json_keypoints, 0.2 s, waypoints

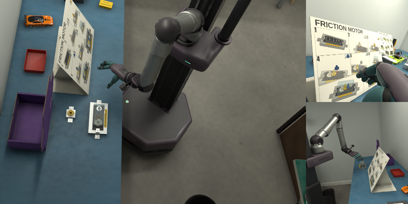R 414 -199 151, 25 -48 -84, -37 -85 38, 86, tips 15 -1 126, 21 100 126, 4 100 125, -12 101 122, -28 101 104. Base. Camera 1281 290 1730, -49 -13 -86, -55 81 20
{"arm": {"points": [384.7, -140.6, 251.9, 433.8, -153.5, 130.9, 394.6, -243.6, 171.1], "thumb": [15.1, -1.2, 126.0], "index": [20.8, 99.9, 126.1], "middle": [4.0, 99.9, 125.2], "ring": [-12.4, 101.0, 121.6], "little": [-28.3, 100.8, 104.2]}, "base": [0.0, 0.0, 0.000]}

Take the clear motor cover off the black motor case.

{"arm": {"points": [394.4, -137.9, 253.3, 442.2, -136.1, 131.7, 423.1, -231.5, 166.8], "thumb": [15.0, -1.7, 125.9], "index": [20.8, 99.1, 126.0], "middle": [4.0, 98.1, 125.2], "ring": [-12.4, 100.8, 121.7], "little": [-28.3, 100.2, 104.7]}}
